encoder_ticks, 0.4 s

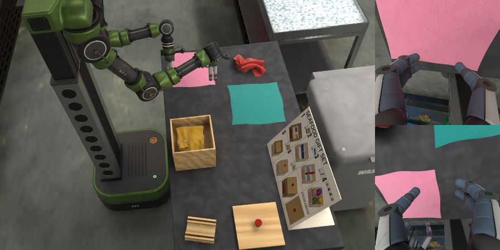R joints -24 19 81 38 -78 118, 544 73 119, 0 7 -100, -8 -99 -7, 70, tips 0 -44 146, 12 42 147, -12 42 147. L joints 5 -19 115 32 -99 86, 334 206 58, 1 15 -99, -6 -99 -15, 70, tips 0 44 146, 12 -43 147, -12 -43 147. Torso joints 717. Base. Camera 404 -1271 1566, -1 58 -81, 99 -8 -7
1769,2266,2965,2486,1158,3393,70,0,-44,146,12,42,147,-12,42,147,2103,1828,3360,2407,918,3028,70,0,44,146,12,-43,147,-12,-43,147,717,0,0,2048

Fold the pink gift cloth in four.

1680,2358,2734,2517,1324,3354,70,0,-44,146,12,43,147,-12,43,147,2103,1829,3358,2403,919,3027,70,0,44,146,12,-43,147,-12,-43,147,717,0,0,2048
